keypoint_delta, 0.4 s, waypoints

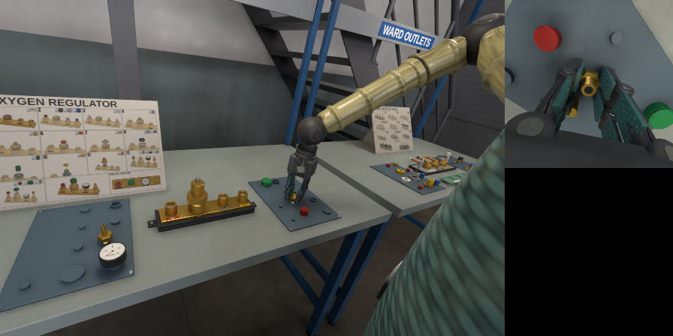R 206 416 667, -1 100 0, -83 0 56, 25. Camera 1334, 6 45 89, 99 -14 0

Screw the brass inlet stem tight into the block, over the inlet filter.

R490470500491500506509500494
